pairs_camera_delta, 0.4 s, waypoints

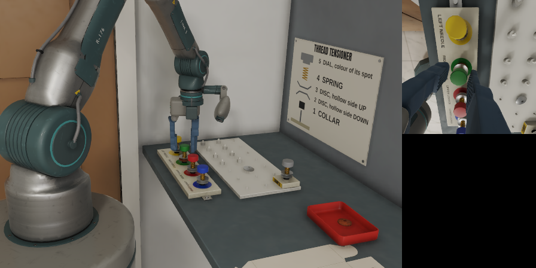R -30 39 1256, -2 94 33, 100 0 5, 38. Base. Camera 517, 2 -94 -33

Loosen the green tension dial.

position x=-5 y=+2 z=-5 rotation rx=-0.5 ry=+16.5 rz=+5.9 | base forward=+0 left=+0 turn_left=+0.0
